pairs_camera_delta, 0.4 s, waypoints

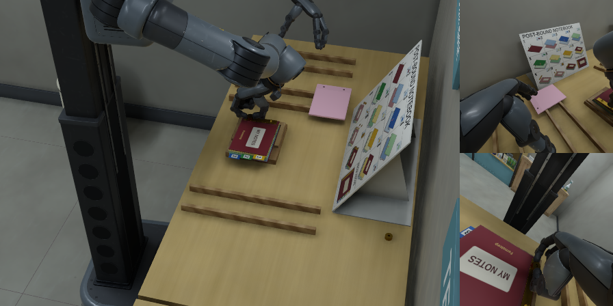R 56 -100 1959, 3 75 66, -92 -24 31, 3, tips 15 31 107, 25 58 108, 6 44 68, -13 40 60. L 207 -333 2042, -23 93 29, -90 -31 29, 96, tips 17 12 122, 29 -105 124, 6 -107 125, -18 -107 121. Base. Camera 1288, -2 -74 -67

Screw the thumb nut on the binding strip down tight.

R: position x=+5 y=+3 z=-1 rotation rx=+1.3 ry=+31.3 rz=+27.8 grip=-3 thumb thumb_x=+3 thumb_y=+9 thumb_z=-4 index index_x=-1 index_y=-9 index_z=-5 middle middle_x=+0 middle_y=+0 middle_z=-4 ring ring_x=+0 ring_y=+1 ring_z=-3 | L: position x=+0 y=+0 z=+0 rotation rx=+0.3 ry=+0.0 rz=+0.0 thumb thumb_x=+0 thumb_y=+1 thumb_z=+0 index index_x=+0 index_y=+0 index_z=+0 middle middle_x=+0 middle_y=-1 middle_z=+0 ring ring_x=+0 ring_y=+0 ring_z=+1 | base forward=+0 left=+0 turn_left=+0.0
